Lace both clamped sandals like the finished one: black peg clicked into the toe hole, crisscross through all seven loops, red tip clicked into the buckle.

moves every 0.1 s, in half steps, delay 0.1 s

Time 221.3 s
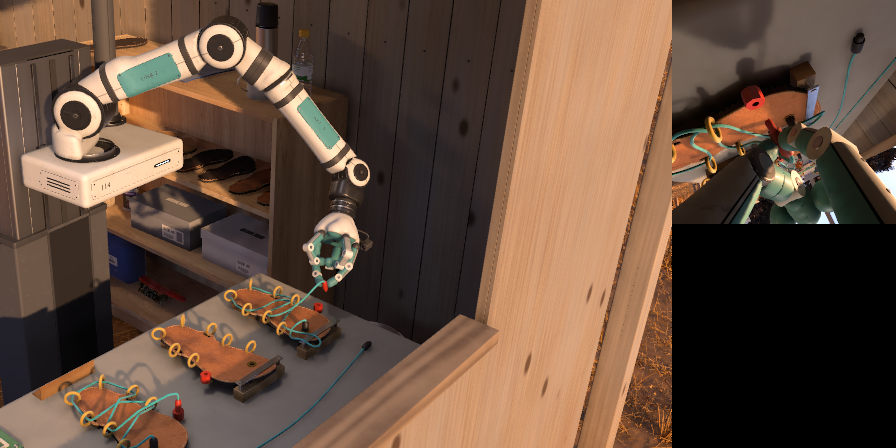C525 R513720638486567427487426434037t500526606i507497647m516522608r484522608l488497650e450604686

R483512500465472503500
R483516500462474502500
R484520501461480500500
R489524505463488499500
R495522506470494499500
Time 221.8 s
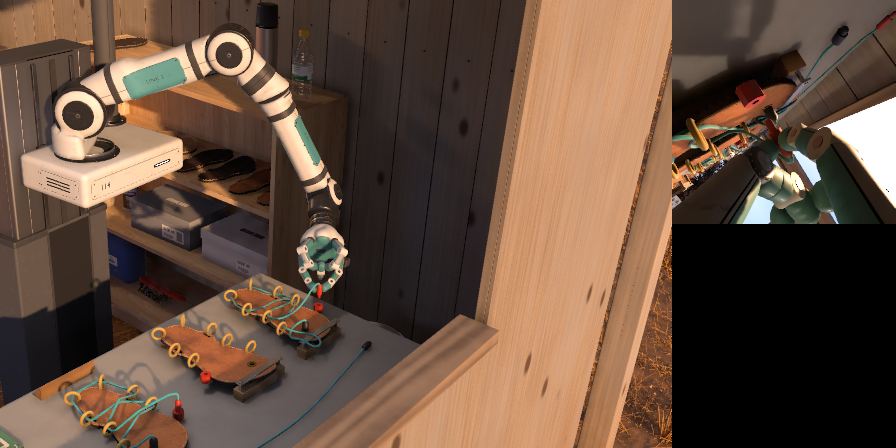C525 R509724638503539408501408461037t500526607i507497647m516522608r484522608l488497650e455614693

R498512504484498499500
R497500500
hold
R494498499500500500500
hold
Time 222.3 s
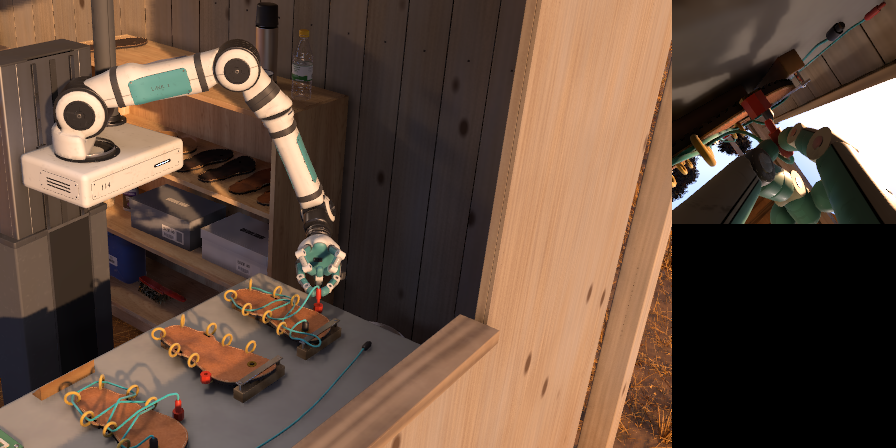C525 R509726639505530405501405470037t500525606i507497647m516522608r484522608l488497650e456618694

R498502501
R500506500500500503500
R500508500
R500506500500498503500
R500504500
